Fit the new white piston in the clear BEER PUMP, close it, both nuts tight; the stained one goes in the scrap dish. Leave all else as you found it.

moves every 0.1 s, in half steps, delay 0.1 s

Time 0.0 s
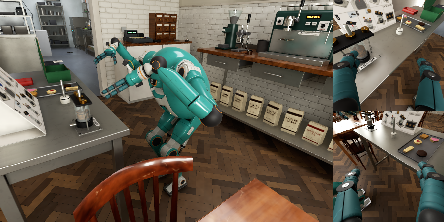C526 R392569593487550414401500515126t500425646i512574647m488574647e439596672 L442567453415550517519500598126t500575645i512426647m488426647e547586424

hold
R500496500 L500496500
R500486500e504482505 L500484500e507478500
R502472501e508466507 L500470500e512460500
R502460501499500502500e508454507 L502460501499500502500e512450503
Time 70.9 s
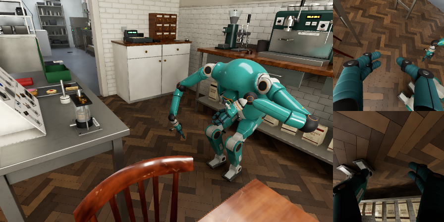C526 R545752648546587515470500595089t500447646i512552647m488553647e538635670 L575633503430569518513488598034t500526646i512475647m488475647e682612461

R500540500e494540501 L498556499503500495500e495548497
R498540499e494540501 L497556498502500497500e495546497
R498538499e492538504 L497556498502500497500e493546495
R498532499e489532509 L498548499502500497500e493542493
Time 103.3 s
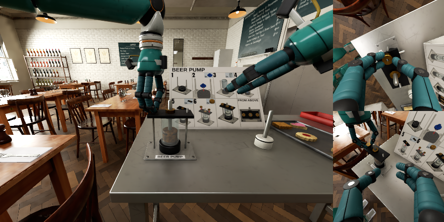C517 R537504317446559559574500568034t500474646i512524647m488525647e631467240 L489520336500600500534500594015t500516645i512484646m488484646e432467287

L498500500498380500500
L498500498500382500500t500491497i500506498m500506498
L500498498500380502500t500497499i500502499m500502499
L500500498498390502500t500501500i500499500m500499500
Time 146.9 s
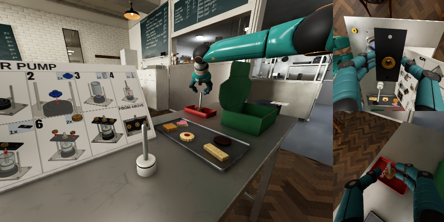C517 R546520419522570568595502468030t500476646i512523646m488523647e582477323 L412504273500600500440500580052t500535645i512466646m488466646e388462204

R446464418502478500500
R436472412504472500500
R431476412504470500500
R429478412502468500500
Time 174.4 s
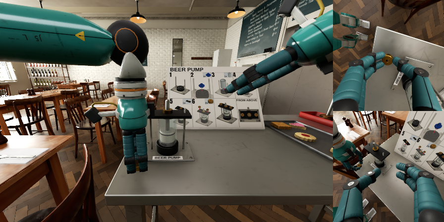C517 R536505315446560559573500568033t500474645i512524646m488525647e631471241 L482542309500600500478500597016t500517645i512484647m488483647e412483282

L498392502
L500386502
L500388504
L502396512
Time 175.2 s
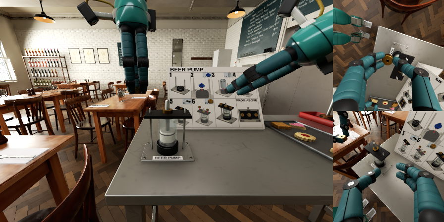C517 R536505315446560559573500568033t500474645i512524646m488525647e631471241 L483502317500600499475501597016t500517645i512484647m488483647e417460284

L516492584500490500500t500491496i500507497m500508497
L512504564502492500500t500490496m500509497
L508510540i500508497
L502518520502498500500t500491497i500506498m500508497
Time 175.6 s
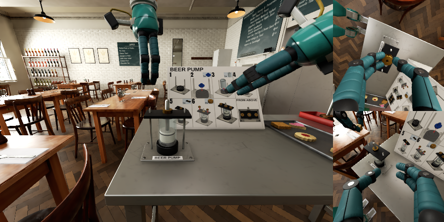C517 R536505315446560559573500568033t500474645i512524646m488525647e631471240 L486500332500600499468501595015t500517645i512484646m488483647e429456286

L500522508t500493498i500505499m500507498
L500524502
L502522500
L500514500
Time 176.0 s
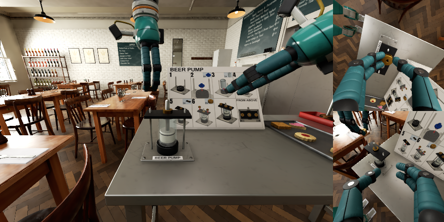C517 R536505315446560559573500568033t500474645i512524646m488525647e631471241 L487505334500600500468501595016t500517646i512484647m488483647e430458286

hold
hold
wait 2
L500516500
L500532500
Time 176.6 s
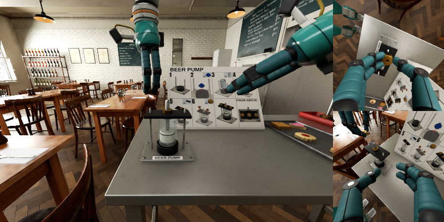C517 R536505315446560559573500568033t500474645i512524646m488525647e631471241 L487506334500600500468500595016t500517646i512484647m488483647e430459287

L498540500
L498538498
L500532498
L500522500
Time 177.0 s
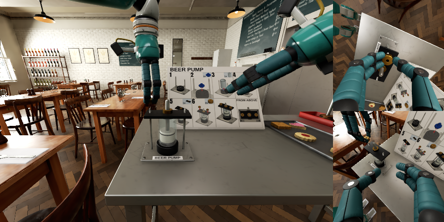C517 R536505315446560559573500568033t500474645i512524646m488525647e631471241 L486514334500600500468500595016t500517646i512484647m488483647e429463287

L500514500
L500510500
hold
L500502500
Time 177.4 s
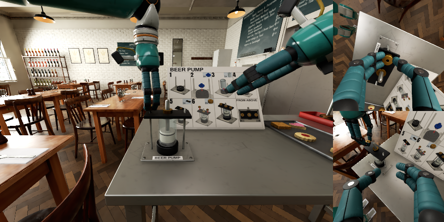C517 R536505315446560559573500568033t500474645i512524646m488525647e631471241 L486517334500600500468500595016t500517646i512484647m488483647e429465287

hold
hold
L500506500t500491496i500506498
L500510500500508500500m500508497
L502510500500546500500
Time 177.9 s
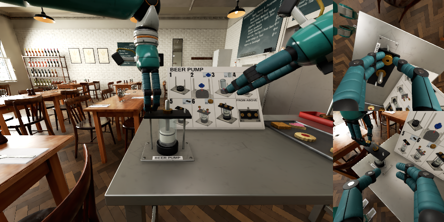C517 R536505315446560559573500568033t500474645i512524646m488525647e631471241 L486518334500600500468500595016t500517646i512484647m488483647e428466287

L502504500500590500500
L502502500500610500500t500490497
L502502500500614500500t500489496i500507497m500509497
L502502498500614498500t500488495i500508497
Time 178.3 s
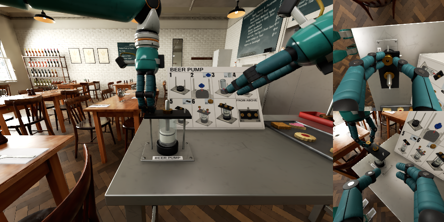C517 R536505315446560559573500568033t500474645i512524646m488525647e631471241 L487519335500600500522500597015t500517645i512484647m488484646e429466287

L500502498500614498500t500487495i500509497m500510497
L500502498500614498500
L500502498502614500500i500508497
L500502498502614500500
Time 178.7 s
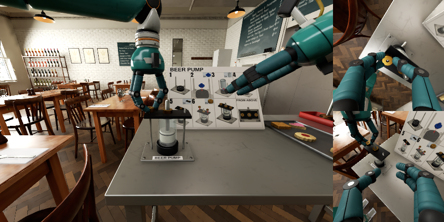C517 R536505315446560559573500568033t500474645i512524646m488525647e631471241 L487519334500600500588500547015t500517645i512485646m488484646e429466287

L500502498500614498500
L498502498500614498500
L498502498500612500500
L498502498500612500500
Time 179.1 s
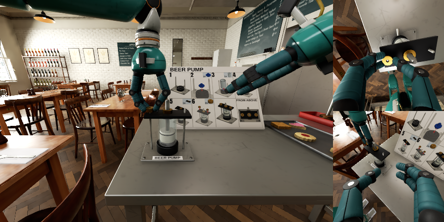C517 R536505315446560559573500568033t500474645i512524646m488525647e631471241 L487519334500600500594500465015t500517645i512485646m488484646e429467287

L498502498500614500500
L496502500500614498500
L496500500500614498500
L496500500500614500500
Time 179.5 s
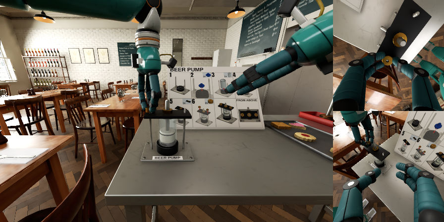C517 R536505315446560559573500568033t500474645i512524646m488525647e631471241 L487519334500600500535500406015t500517645i512485646m488484646e428467287

L498502500500612500500t500490496i500506498m500507497
L498502502500612498500t500497499i500502499m500503499
L498500502500606498500t500501500i500499500m500499500
L498500502500568500500t500502500i500498500m500498500
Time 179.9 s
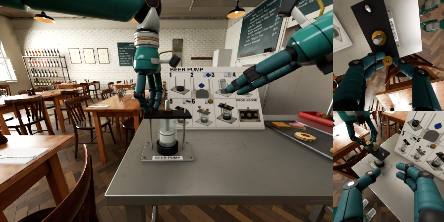C517 R536505315446560559573500568033t500474645i512524646m488525647e631471241 L486519334500600500453500412016t500517645i512484646m488484646e428467287

L500502500500516500500t500503500i500497500m500497500
L500500500500454500500t500503500i500497500m500496500
L500498500500406500500t500503500i500497500
L502494500500384502500
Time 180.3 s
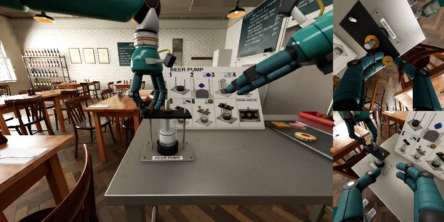C517 R536505315446560559573500568033t500474645i512524646m488525647e631471241 L486519334500600500441500419022t500520645i512481646m488481646e428467287

L502494500500382502500
L502494500500382500500i500499500
L502494500500382500500
L502494502500380500500
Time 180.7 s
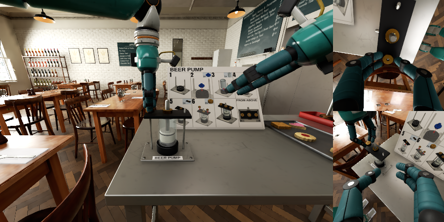C517 R536505315446560559573500568033t500474645i512524646m488525647e631471241 L486518334500600500523500403026t500522645i512479646m488479646e428466287

L502496502500380500500
L500498500498382500500
L500500500498380502500
L500500502500380502500
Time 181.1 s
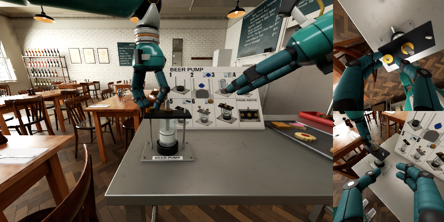C517 R536505315446560559573500568033t500474645i512524646m488525647e631471241 L487517334500600500590500457026t500522645i512479646m488479647e429465287

L500500502500382502500
L500500502500382500500
L500502500500380500500
L498502500500380502500
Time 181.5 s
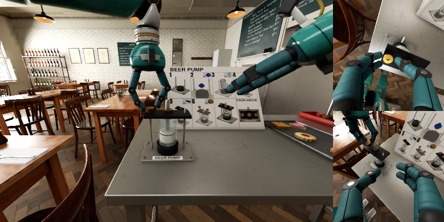C517 R536505315446560559573500568033t500474645i512524646m488525647e631471241 L487517334500600500590500544026t500522645i512479646m488479647e429465287

L498504500500380502500
L500506500500382502500
L498508500500382500500
L498506500500382500500
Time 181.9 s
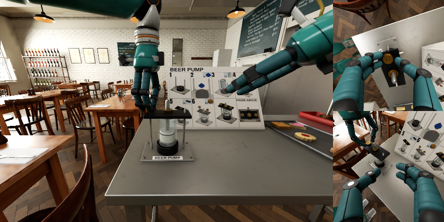C517 R536505315446560559573500568033t500474645i512524646m488525647e631471241 L487518334500600500522500598026t500522645i512479646m488479647e429465287

L498506500498382500500t500496500i500504500m500504500
L500504500498382500500t500495500m500505500
L500502500500388502500t500495500i500505500
L500500500500430502500t500498500i500501500m500501500
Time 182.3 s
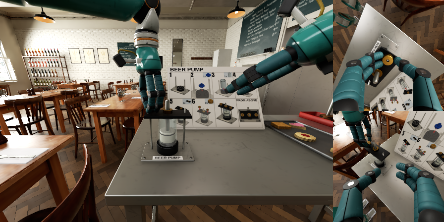C517 R536505315446560559573500568033t500474645i512524646m488525647e631471241 L486519334500600500438500579021t500520645i512481646m488481647e428465287

L500500498500474500500t500495498i500503499m500504499
Lt500490495i500507497m500507497
L500500500t500488495i500509497m500509497
L500500500500508500500t500492497i500505498m500505498
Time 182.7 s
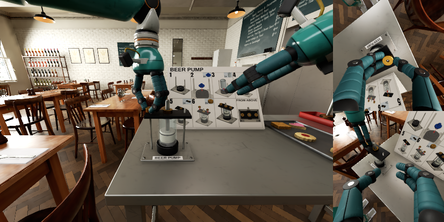C517 R536505315446560559573500568033t500474645i512524646m488525647e631471241 L486519334500600500417500556017t500517645i512483646m488483646e428465287

L500498500500550500500i500506499m500506499
L502498500500594500500
L502500500500614498500m500506498
L502500500500618498500t500491497i500506498
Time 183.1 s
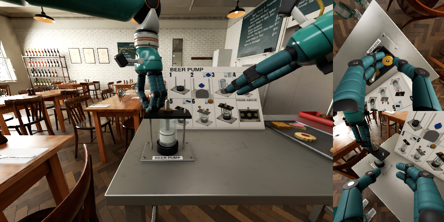C517 R536505315446560559573500568033t500474645i512524646m488525647e631471241 L486519334500600500442500582016t500517645i512484646m488484646e429465287

L502500500500620500500t500490496i500507497m500507497
L502500500500620500500t500488496m500508497
L502498500500620498500t500488495i500508497
L502498498500620498500
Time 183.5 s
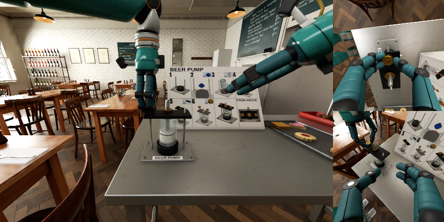C517 R536505315446560559573500568033t500474645i512524646m488525647e631471241 L487519334500600500527501596015t500517645i512485646m488484646e429465287

L500500498502618498500
L500500498502620498500
L500498498500618500500
L500498498500618500500
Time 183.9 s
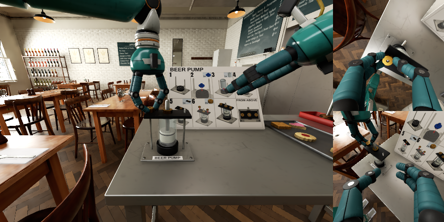C517 R536505315446560559573500568033t500474645i512524646m488525647e631471240 L487519334500600500592500540015t500517645i512485646m488484646e429466287

L498498498500618498500
L498498498500620498500
L498500498500620498500
L498500498500620500500
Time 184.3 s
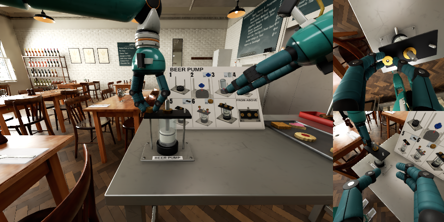C517 R536505315446560559573500568033t500474645i512524646m488525647e631471240 L487519334500600500589500454015t500517645i512485646m488484646e429466287

L498498500500620500500
L498498500500618498500
L496500500500618498500
L496500500500618498500t500491497i500506498m500506498
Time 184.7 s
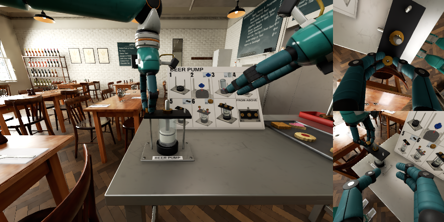C517 R536505315446560559573500568033t500474645i512524646m488525647e631471241 L487519334500600500519500402015t500517645i512485646m488484646e428467287

L498498502500620500500t500497499i500502499m500502499
L498500502500612500500t500501500i500499500m500499500
L498500500500570500500t500502500i500498500m500498500
L498500500500518500500t500503500i500497500m500496500
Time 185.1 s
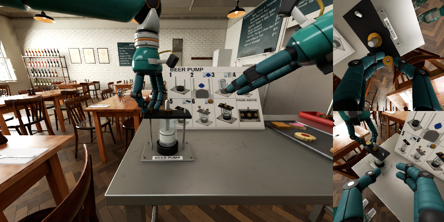C517 R536505315446560559573500568033t500474645i512524646m488525647e631471241 L486519334500600500438500422017t500518645i512484646m488484646e428467287

L500500500500454500500
L502498500500406500500i500498500
L502494500500384500500
L502492500500380500500t500501500i500498500m500499500
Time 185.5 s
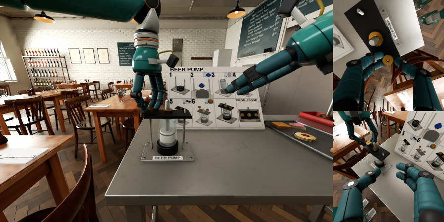C517 R536505315446560559573500568033t500474645i512524646m488525647e631471241 L486519334500600500458500409023t500521645i512481646m488480646e428467287

L502494500500380502500m500499500
L502494500500382502500t500501500
L502496500500382500500m500499500
L500496500500382500500
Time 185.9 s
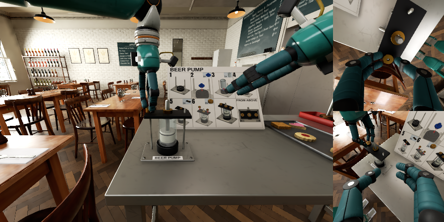C517 R536505315446560559573500568033t500474645i512524646m488525647e631471241 L487518334499600500545500411025t500522645i512479646m488479646e429465287

L500498500500382500500
L500498502500380502500
L500500502500380502500
L500500502500380500500
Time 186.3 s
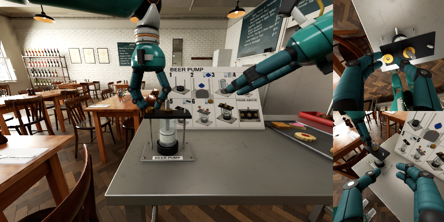C517 R536505315446560559573500568033t500474645i512524646m488525647e631471241 L487517334500600500598500478026t500522645i512479646m488479646e429465287

L500500500500380500500
R500500500 L500500500500380500500
L500502500500380502500
L498504502498382502500
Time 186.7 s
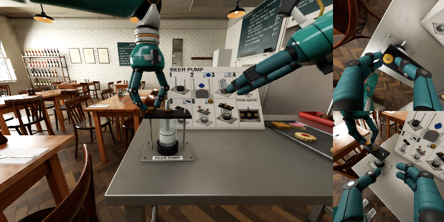C517 R536505315446560559573500568033t500474645i512524646m488525647e631471241 L487517334500600500578500563026t500522645i512479646m488479646e429464287

L498506502500382500500
L500506500500380500500
L498508498500382500500e498510500
L498506500500382502500t500496500i500503500m500503500
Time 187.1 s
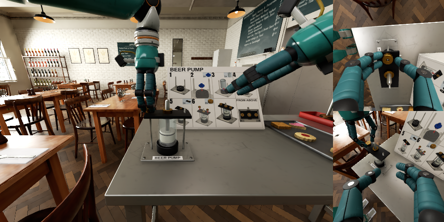C517 R536505315446560559573500568033t500474645i512524646m488525647e631471241 L486518334500600500500500600026t500522645i512479646m488479646e429464287

L500504500500382502500t500495500i500504500m500504500
L500500500500388500500m500504500
L500500498500430500500t500499500i500499500m500500501
L500500500500474500500t500496498i500502499m500502499
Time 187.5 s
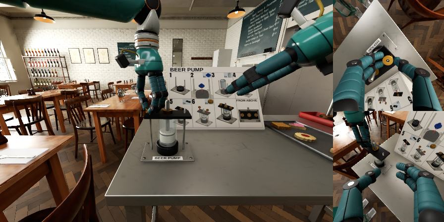C517 R536505315446560559573500568033t500474645i512524646m488525647e631471240 L486519334500600500424500565020t500519646i512482646m488482646e428466287

L500500500t500492497i500505498m500505498
Lt500489496i500508498m500508497
L500498500500508500500i500507498
L502498500500550500500t500489496i500508498m500507498
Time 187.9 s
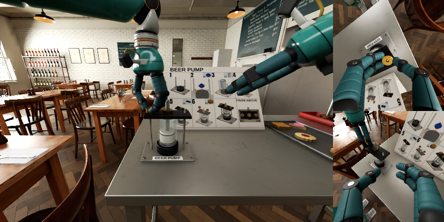C517 R536505315446560559573500568033t500474645i512524646m488525647e631471240 L486519334500600500417500556016t500517645i512483646m488483646e428466287

L502500500500594500500m500508498
L502500500500616498500t500489496
L502498500500620498500
L502500498500618500500
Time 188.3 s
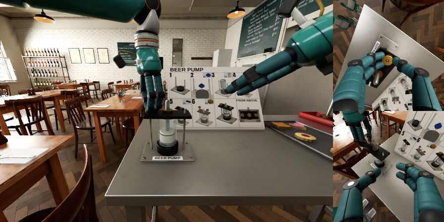C517 R536505315446560559573500568033t500474645i512524646m488525647e631471240 L486519334500600500461500592015t500516645i512484646m488484646e429466287

L502500498500620500500i500508497
L502500498500620498500
L500500498500620498500
L500498498500620500500
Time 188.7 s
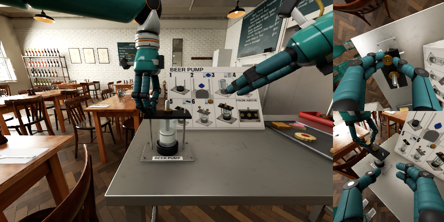C517 R536505315446560559573500568033t500474645i512524646m488525647e631471240 L487520334500600500547500588015t500517645i512484646m488484646e429466287

L500500498500620500500
L500500498500618498500
L498498498500620498500
L498500498500620498500
